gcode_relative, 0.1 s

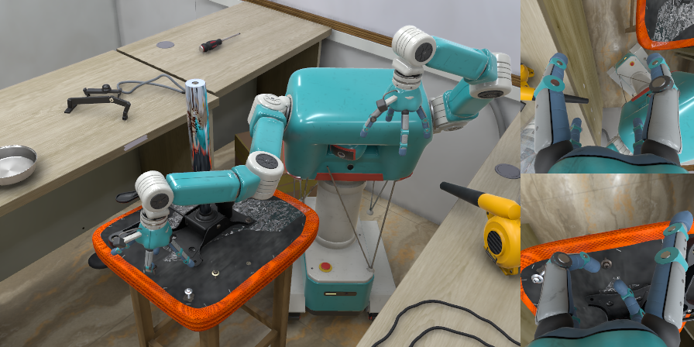R 583 -553 679, -1 -10 -99, -100 9 0, 30, tips 0 -22 111, 94 0 111, 0 22 111, -91 0 113. L 447 10 962, 0 0 -100, 0 -100 0, 126, tips 0 73 123, 73 0 123, 0 -73 123, -73 0 123. Camera 1491 -333 1604, -81 3 -59, 1 100 3

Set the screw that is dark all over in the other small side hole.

T1 G91 G1 X0.1 Y-0.4 Z-6.5
T1 M100 (ring) -1.0 0.0 -0.6
